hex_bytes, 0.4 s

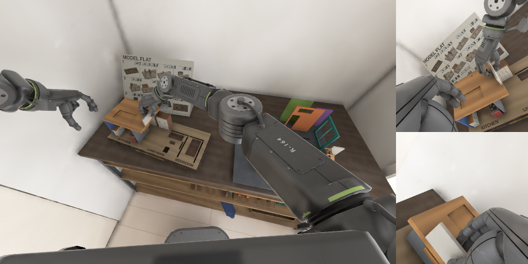R -218 465 459, -17 99 3, -98 -17 13, 17, tips 13 25 105, 18 54 105, 4 53 105, -11 54 102, -23 56 92. L -329 312 296, 0 100 -1, -11 -1 -99, 62, tips 13 -2 104, 20 -76 105, 5 -76 105, -8 -34 55, -18 -33 50. Base. Camera 640, 0 79 61, 100 0 0

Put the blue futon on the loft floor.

83964350A84C7DA945CAB8008008008008008008008008008008008008008008008008008008008008003C4800800800800800800800800800800800800800800800800800800
